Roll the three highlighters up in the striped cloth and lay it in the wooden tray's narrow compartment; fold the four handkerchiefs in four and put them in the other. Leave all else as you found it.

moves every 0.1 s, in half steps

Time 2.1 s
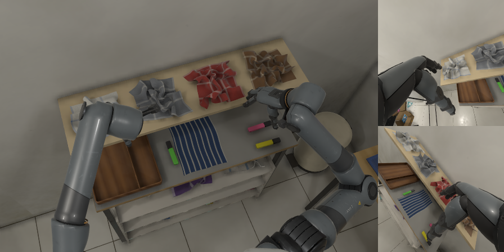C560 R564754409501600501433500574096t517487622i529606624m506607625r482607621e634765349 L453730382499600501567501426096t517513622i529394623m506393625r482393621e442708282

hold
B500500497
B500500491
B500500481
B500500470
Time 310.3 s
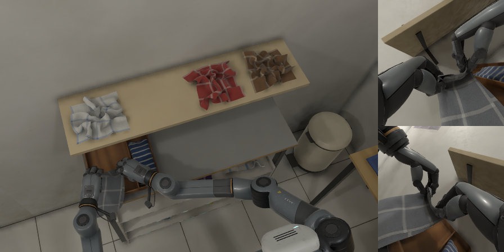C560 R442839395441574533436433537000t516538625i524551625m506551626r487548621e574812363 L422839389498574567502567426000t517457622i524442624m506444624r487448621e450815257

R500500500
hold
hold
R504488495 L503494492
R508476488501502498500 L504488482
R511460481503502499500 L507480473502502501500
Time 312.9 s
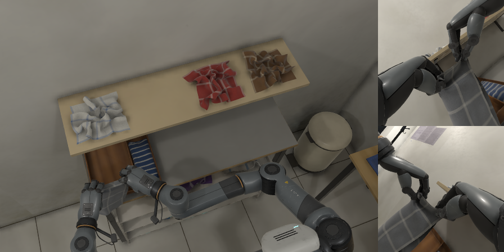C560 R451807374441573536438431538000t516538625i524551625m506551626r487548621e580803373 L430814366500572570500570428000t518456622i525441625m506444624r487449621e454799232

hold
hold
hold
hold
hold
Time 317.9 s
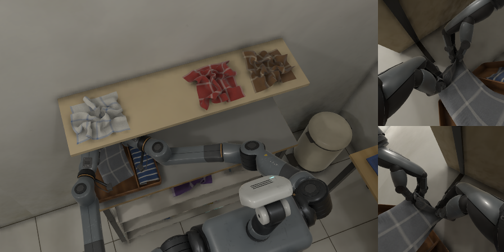C560 R435835430443574536437432539000t516538625i524551625m506551626r487548621e566810398 L417843418499574567501567426000t517457622i524443625m506445624r487450621e442818286

hold
hold
hold
hold
hold
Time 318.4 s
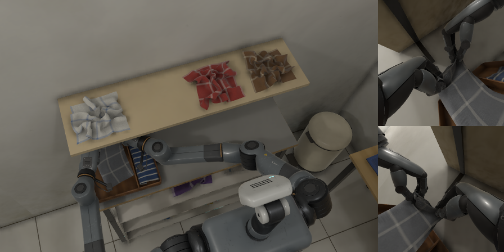C560 R435835430443574536437432539000t516538625i524551625m506551626r487548621e566810398 L416843418499574567501567426000t517457622i524443625m506445624r487450621e442818286

R496498505 L495496507
R490494509501500503500 L489492513503500499500
R486490516 L482486521504500499500
R482490521503500503500 L477484528506502500500
R481486523502500505500e477482494 L476480532506502500500
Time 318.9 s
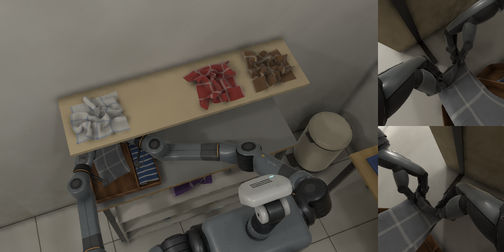C560 R431833434441572537439430538000t516538625i524551625m506551626r487548621e562809396 L412840423500572570500570428000t517457622i524443625m506445624r487450621e441819291

R483482524502500505500e478472501 L479478531506500500500
R483476524503500503500e480468502 L481476529
R486474523503500503500e480470502 L482474528504500499500
R490476518503500503500e487474502 L486476523504500499500
R493482513e490482503 L492484516504500501500
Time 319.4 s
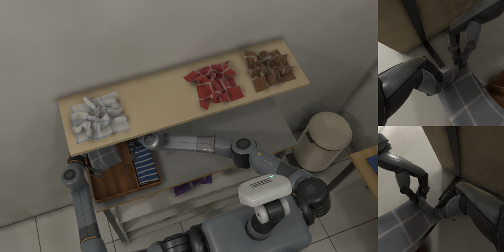C560 R427827440439569538441428536000t516538625i524551625m506551626r487548621e557801396 L407834431500569573500573431000t517457622i524443625m506445624r487450621e439818300

R498490506501500503500e495490502
R499496502e500498500
R500498500 L500498500
hold
hold
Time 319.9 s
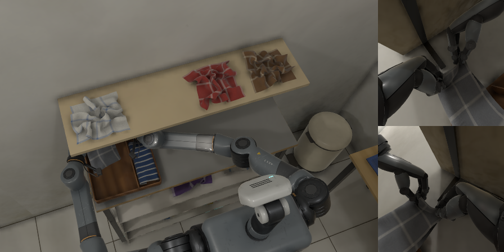C560 R427826441438568539442427536000t516538625i524551625m506551626r487548621e556800396 L407834432500568573500573432000t517457622i524443625m506445624r487450621e439818301

hold
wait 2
R504500501498500499500 L502500507
R509504505499500497500e505492510 L505502517498498499500
R512514508498502495500e505488510 L507508524494498500500
R511524510496502494500e501494504 L507516524492500499500
